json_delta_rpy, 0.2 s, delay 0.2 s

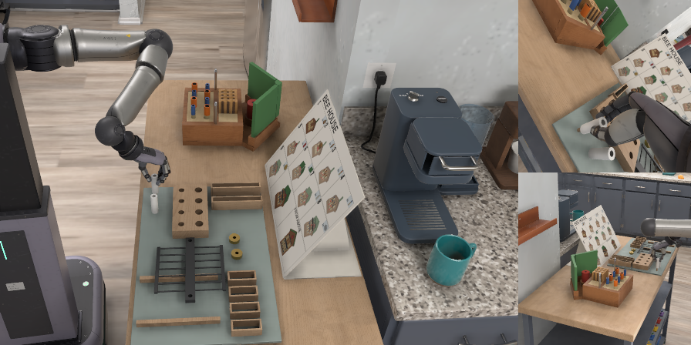R -139 -413 897, -1 0 -100, 14 -99 0, 11, tips 13 27 104, 18 51 106, 3 50 105, -10 44 102. Base. Camera -1289 -403 1897, 74 -19 -65, -19 -98 6

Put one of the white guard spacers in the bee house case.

{"arm": {"position": {"x": 0.1, "y": -0.2, "z": 0.3}, "grip": 0.00}}
